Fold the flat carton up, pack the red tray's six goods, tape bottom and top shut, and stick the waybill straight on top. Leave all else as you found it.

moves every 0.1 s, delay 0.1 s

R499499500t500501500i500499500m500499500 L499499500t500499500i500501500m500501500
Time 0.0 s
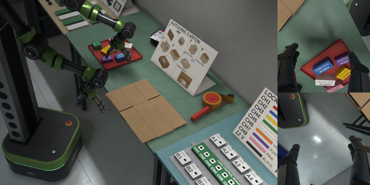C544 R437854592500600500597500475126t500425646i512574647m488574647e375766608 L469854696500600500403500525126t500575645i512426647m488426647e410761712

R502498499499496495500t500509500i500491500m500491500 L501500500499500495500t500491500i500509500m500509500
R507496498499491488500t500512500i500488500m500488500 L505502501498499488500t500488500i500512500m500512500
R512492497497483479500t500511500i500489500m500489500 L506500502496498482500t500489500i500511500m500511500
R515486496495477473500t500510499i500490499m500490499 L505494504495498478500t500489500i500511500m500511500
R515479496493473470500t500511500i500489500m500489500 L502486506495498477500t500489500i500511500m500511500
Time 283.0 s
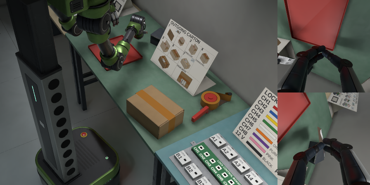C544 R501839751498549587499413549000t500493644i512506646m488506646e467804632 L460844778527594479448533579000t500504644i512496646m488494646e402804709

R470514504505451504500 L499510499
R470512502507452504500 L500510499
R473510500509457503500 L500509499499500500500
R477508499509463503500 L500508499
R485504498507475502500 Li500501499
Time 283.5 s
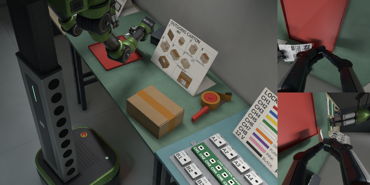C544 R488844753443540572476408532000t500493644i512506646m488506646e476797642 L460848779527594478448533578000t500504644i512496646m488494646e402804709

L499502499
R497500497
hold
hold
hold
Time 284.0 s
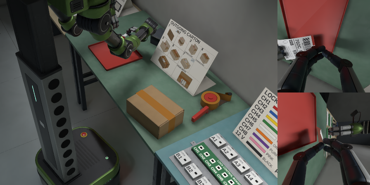C544 R486845752434537566474407526000t500493644i512506646m488506646e477794645 L460849779527594478448534578000t500504644i512496646m488494646e402804709

hold
hold
R500499500 L500499499
hold
hold
R499499499
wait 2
R500497499 L500497499
R500491499e501490502 L500491499e501492501
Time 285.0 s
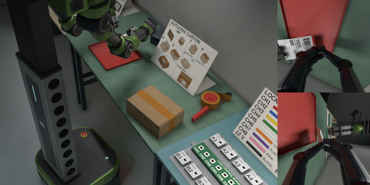C544 R486845753435537566474407526000t500493644i512506646m488506646e477794645 L460849779527594478448534578000t500504644i512496646m488494646e402804709

R500483499e501481502 L500482499e501483501
R500473498e501474502 L500473499e501475501
R500467498e501472501 L499466498e501472501
R499467498e501471501 L499467498e501472501
R499470498e501471502 L500469498e501472501
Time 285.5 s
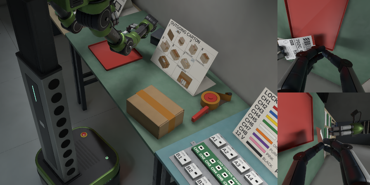C544 R486836753435537566474407526000t500493644i512506646m488506646e477786645 L460840779527594478448533578000t500504644i512496646m488494646e402795709

R499472498e501471502 L500473499e501472501
R500472499e501471502 L500472499e501472501
R500473499e502471502 L500473499e501472501
R500477499e502470503 L500477499e501473500
Re502477503 Li500502500e501480500
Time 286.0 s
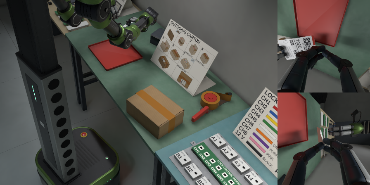C544 R486825753435537566474407526000t500493644i512506646m488506646e477775645 L460829779527594478448534578000t500504644i512496646m488494646e402784709

hold
L499498498
R500498499
hold
L500498499
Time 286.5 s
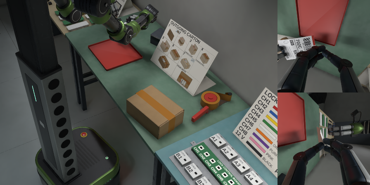C544 R486823753435537566474407526000t500493644i512506646m488506646e477772645 L460827779527594478448534578000t500504644i512496647m488494646e402782709

hold
B499499500
B497495500
B493489499
B489483498
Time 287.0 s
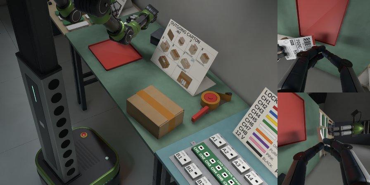C544 R486823752435538566473407527000t500493644i512506646m488506646e478772642 L460827778527594478448534578000t500504644i512496647m488494646e402782707

B485477498
B481471498
B478466497
B475461496
B472456496
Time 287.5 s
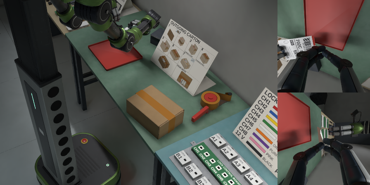C544 R490823733435537566474407527000t500493644i512506646m488506646e481772622 L465827759527594478449534579000t500504644i512496647m488494646e406782687

B469452496
B467449496
B465446496
B463443495
B461441495
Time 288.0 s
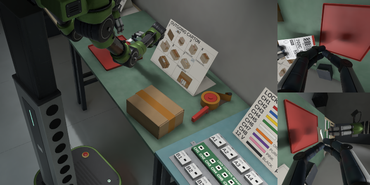C544 R497823699436537567474407527000t500493644i512506646m488506646e486772588 L472827726526594477450534580000t500504644i512496647m488494646e412782654

B461440495
B461439495
B460439494
B460439495
B462441495
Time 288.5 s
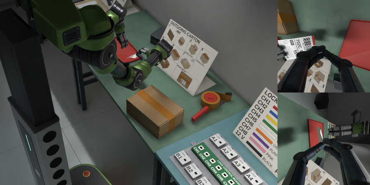C544 R504823659438537569475407528000t500493644i512506646m488506646e491772547 L479827686526594477451534581000t500504644i512496647m488494646e419782615

B463442495
B464445495
B466448496
B468451496
B471455496
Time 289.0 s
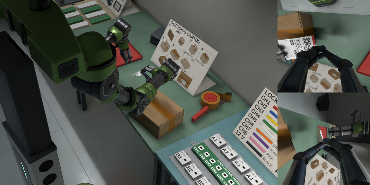C544 R510823621439537570475407528000t500493644i512506646m488506646e495772511 L486827649525594476453533582000t500504644i512496647m488494646e424782580

B474460496
B477464497
B480469498
B484475498
B488481498
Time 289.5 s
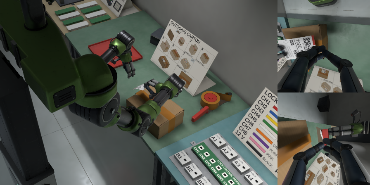C544 R514823597440537570476407528000t500493644i512506646m488506646e497772489 L490826624525594476454533582000t500504644i512496647m488494646e427781559

B492487499
B496493499
hold
hold
hold
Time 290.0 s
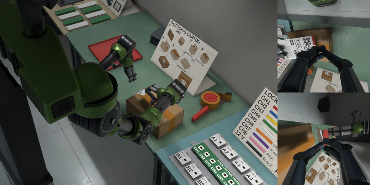C544 R515823591440537571476407528000t500493644i512506646m488506646e498771484 L491827619525594476454533582000t500504644i512496647m488494646e427781554

hold
hold
hold
hold
hold
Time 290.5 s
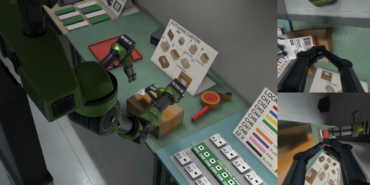C544 R514823591440537571476407528000t500493644i512506646m488506646e497772484 L491827619525594476454533582000t500504644i512496647m488494646e427782554

hold
R503508496498499498500 L506503491502500502500
R506516492496499497500 L513507482504499503500
R509523489495499495500 L519510475506499504500
R510525487494499495500 L521511474506499505500
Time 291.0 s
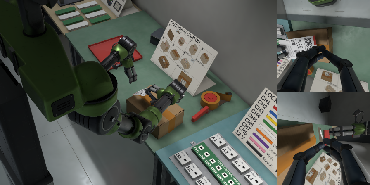C544 R516826590440540569474409531000t500493644i512506646m488506646e498771485 L493828616523595478453531583000t500504644i512496647m488494646e428782552

R509523487494499494500 L520512476506499505500
R509520488493499494500 L518512478506499505500
R509518489493500494500 L516512480506499505500
R508517489493500494500 L515512481506500505500
R507515490494500494500 L515514482505500504500
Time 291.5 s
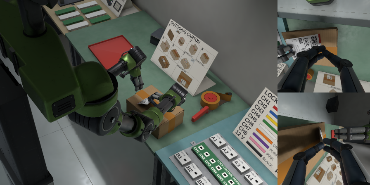C544 R520836585443551564467414538000t500493644i512506646m488506646e500770486 L501834607517598487450520584000t500504644i512496647m488494646e431782547

R506513491494500494500 L514517483504500504500
R505511493494500494500 L513518484504500504500
R504510494494500495500 L513519484504500503500
R502507495496500496500 L512519485504500503500
L511519486504500503500
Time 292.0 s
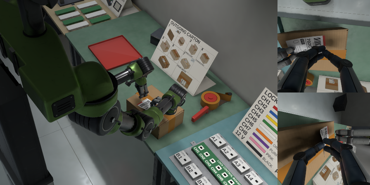C544 R523841582447561560460420546000t500493644i512506646m488506646e500769487 L506841601511599493449512585000t500504644i512496647m488494646e435782545

L508517489504500503500
L504514493504499503500
L502512496503499503500
L501510498
R500499499 L500510499
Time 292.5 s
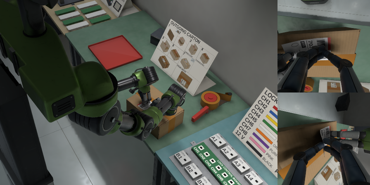C544 R523842582448562559459421546000t500493644i512506646m488506646e499769487 L509848598506600498448505585000t500504644i512496647m488494646e438780544

L499509499
hold
Lt500488494i500509496m500509496
L498508499t500478486i500517491m500518491
Lt500473481i500522487m500522487
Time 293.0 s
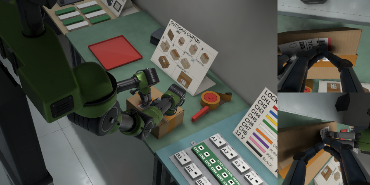C544 R523842582448562559459421546000t500493644i512506646m488506646e500768488 L509849597506600498448505585000t500501643i512498644m488496645e439780544

Li500522488m500520488
Lt500478484i500521489
Rt500504499i500496499m500496499 Lt500480486i500518491m500517490
Rt500499500i500499500m500499500 L497505500
Rt500498500i500501500m500501500
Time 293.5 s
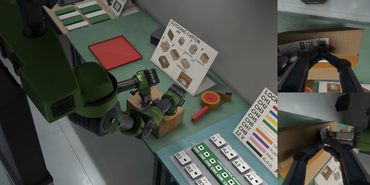C544 R523842582448562559459421546000t500493645i512506646m488506646e500769487 L510849597506600498448505585000t500497640i512502642m488499643e439780544

Rt500497500i500503500m500503500
Rt500497500i500505500m500505500 Lt500482488i500515492m500515492
Rt500492500i500509500m500509500 Lt500487492i500511495m500510495
Rt500488500i500510500m500510500 Lt500493496i500506499m500505498
Rt500488500 Lt500499499i500501501m500501500
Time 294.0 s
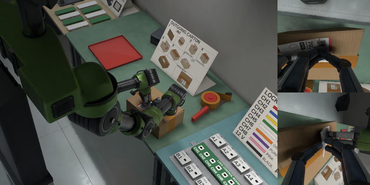C544 R523842582448562559459421546010t500486645i512512646m488512646e500769487 L510849598506600499448504585000t500498641i512501643m488499644e439780544

Rt500491500 Lt500504502i500497503m500496502
Rt500495500 Lt500505502i500495503m500494502
Rm500501500 Lt500505502
Li500495503
Rt500501500 Li500495503m500495502
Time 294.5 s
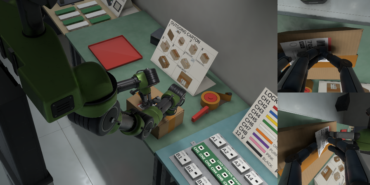C544 R523842582448562559459421546027t500475645i512518646m488518646e500769488 L509849598506600499448504585000t500501642i512500643m488497644e439780544

Rt500502500 Lt500505501i500494503
Rt500503500
Lt500506501m500494502
Rt500503500 Lt500506502i500493504
hold
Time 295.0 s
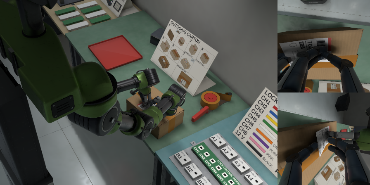C544 R523842582448562559459421546024t500477645i512518646m488518646e500769487 L509849598506600499448504585000t500502641i512500643m488497644e439780544

R500499498 Lt500506502i500492504
R502500497t500501501 Lm500493503
R503500495t500501501
R505500494
R506499492
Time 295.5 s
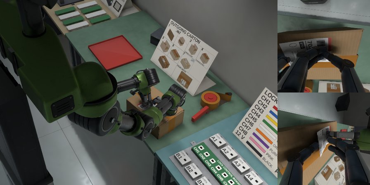C544 R523842581448562559459421546022t500479646i512518646m488518646e500769487 L509849598506600499448504585000t500503640i512500643m488496644e439780544

R509498489t500501499
R509497488
R510497489 Li500492504
R511496488 Lm500493503
R513494484
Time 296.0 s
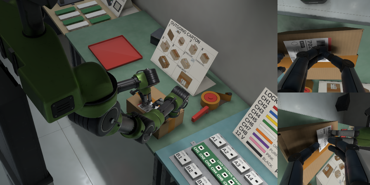C544 R527841577448562559459421546021t500480646i512518646m488518646e501771484 L509849598506600499448504585000t500503640i512500643m488496644e439780544

R515492482
R517490480
R515491483
hold
hold
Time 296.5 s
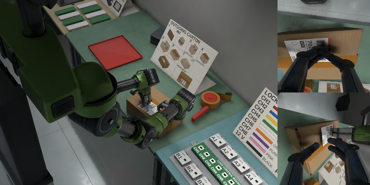C544 R533838570448562559459421546021t500480646i512518646m488518646e501773479 L509849598506600499448504585000t500503640i512500643m488496644e439780544

hold
hold
hold
hold
hold
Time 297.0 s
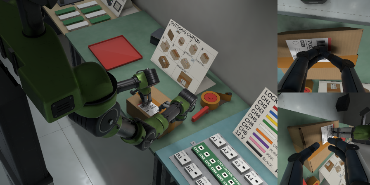C544 R534838569448562559459421546021t500480646i512518646m488518646e502773479 L509849598506600499448504585000t500503640i512500643m488496644e439780544

R507492492 L499502502m500492503
R514484484 L501500504
R520478477 L506499506t500506502
R521476475 L512500505
R521476474 L517500498t500505502m500497502
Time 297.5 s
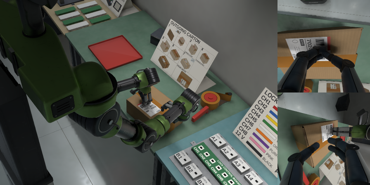C544 R538833565448562559459422546021t500480646i512518646m488518646e502775475 L511849599506600498448504585000t500505641i512498644m488492645e441779546

R521475475 L518501488t500502501m500500501
R519476477501500501500 L519501481t500489495i500505498m500509497
R517476480501500502500 L519501477t500478487i500514492m500518491
R515477481502500502500 L520501476t500474483i500518489m500521488
R514478483502500502500 L520500476t500483490i500513493m500513493
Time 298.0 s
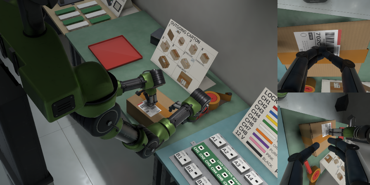C544 R547822554448561560460421546021t500480646i512518646m488518646e505776471 L519849593506600499448504585000t500499638i512499643m488499643e447776545

R509484488 L519499476t500492496i500507497m500507497
R505491493 L517499477t500514506i500492505m500495504
L507499477i500491505m500495504
L495500478m500495503
L483501480t500509503
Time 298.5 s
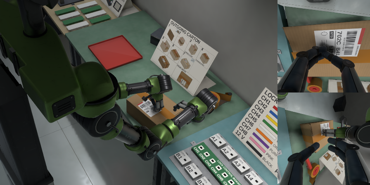C544 R550819551447559560461419545021t500480646i512518646m488518646e506776470 L525848584506600499448504585000t500510643i512496645m488495646e450774542

L477502485i500495502m500499501
L474502497t500507501i500495502m500499501
L474502509t500494496i500505497m500508496
R499500500 L475502518t500481489i500515492m500518490
L476502523t500472483i500523487m500523486
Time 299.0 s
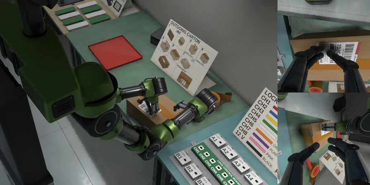C544 R550818551447559561461419545021t500480646i512518646m488518646e506775470 L517849582506600498448505585000t500512642i512495645m488497645e441780539

L477500524t500480488i500517490m500517490
L477499524t500484491i500514492
L477499523t500486493
L478499522
L484500516t500485493
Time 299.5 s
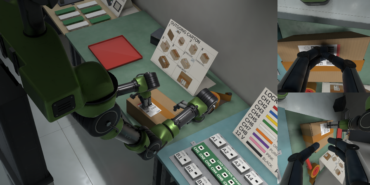C544 R550819551447559560461419545021t500480646i512518646m488518646e506776470 L508849592506600498448505585000t500503638i512502642m488503642e435782541

Lt500488494i500512494m500512493
Lt500493497i500508497m500508496
Lt500498499i500504498m500504498
Lt500504502i500499501m500499501
Lt500509504i500494503m500495503
